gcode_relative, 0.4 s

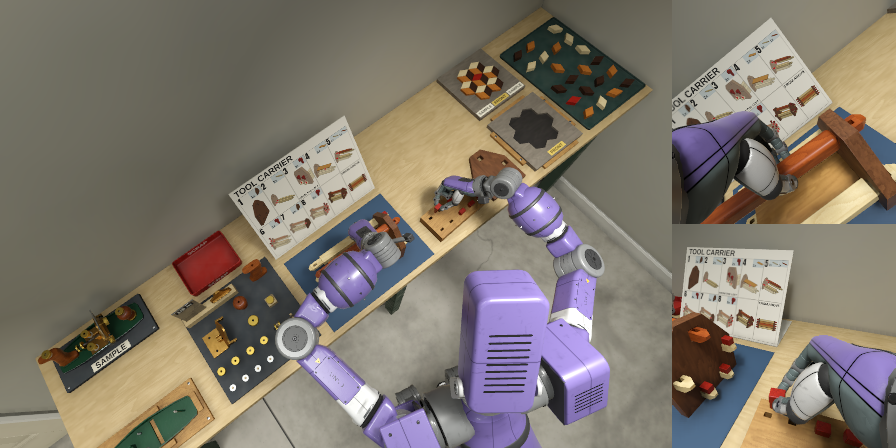R 596 -199 106, -15 49 -86, 96 28 0, 0, tips 15 37 124, 16 59 125, 7 44 64, -10 42 57. L 563 66 156, -4 -1 -100, -99 -16 4, 18, tips 17 -34 125, 22 -68 125, 3 -66 124, -10 -40 66. Base. Camera 185 222 1349, 36 -7 -93, -38 -92 -8

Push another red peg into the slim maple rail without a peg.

T1 G91 G1 X-37.1 Y85.2 Z27.4 A4.1 B1.1 C-2.5 S0.1
T1 M100 (middle) 0.1 1.1 -0.6
T1 M100 (ring) 0.0 1.1 -1.1
T2 G91 G1 X0.0 Y0.0 Z0.0 A0.0 B0.0 C0.0 S3.0
